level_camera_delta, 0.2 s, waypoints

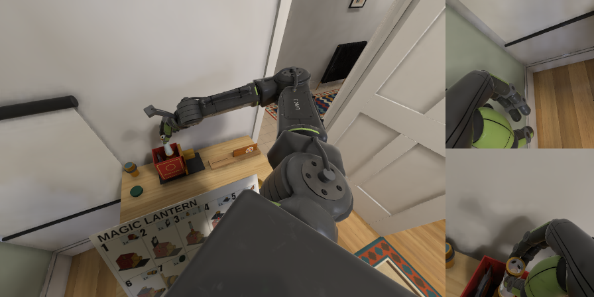R -230 413 429, -42 90 -14, -40 -5 91, 15, tips 18 31 124, 24 61 125, 8 61 126, -10 44 55, -22 42 51. L -592 427 -180, 13 98 -11, 72 -17 -67, 13, tips 15 -33 124, 24 -61 125, 6 -60 125, -10 -40 66, -22 -39 60. Base. Head -52 47. Camera 1411, 0 74 67, 100 0 0

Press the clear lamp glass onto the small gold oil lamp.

R501530499500500500485t501531486i497485494m498482491r500500500l500500500 L500500500500500500501t500500500i500499500m500500500r500500500l500500500 B500500500
